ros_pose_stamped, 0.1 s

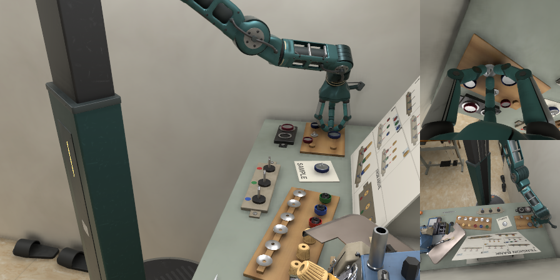R 584 -178 25, 1 0 -100, -73 -69 -1, 17, tips 0 -16 152, 14 8 152, -15 9 152. Base. Camera -363 -938 534, 49 76 -42, 83 -56 -4
pose: {position: {x: 0.5838, y: -0.1777, z: 0.0254}, orientation: {x: -0.918, y: 0.396, z: -0.002, w: 0.002}}
gripper: {position: 0.0170}
thumb: {thumb_x: 0.0000, thumb_y: -0.0161, thumb_z: 0.1521}
index: {index_x: 0.0144, index_y: 0.0083, index_z: 0.1520}
middle: {middle_x: -0.0153, middle_y: 0.0089, middle_z: 0.1520}
base: {forward: 0.0000, left: 0.0000, turn_left: 0.000}

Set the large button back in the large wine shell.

pose: {position: {x: 0.5830, y: -0.1772, z: 0.0343}, orientation: {x: -0.918, y: 0.396, z: -0.001, w: 0.001}}
gripper: {position: 0.0019}
thumb: {thumb_x: 0.0000, thumb_y: -0.0077, thumb_z: 0.1482}
index: {index_x: 0.0043, index_y: 0.0023, index_z: 0.1463}
middle: {middle_x: -0.0046, middle_y: 0.0030, middle_z: 0.1462}
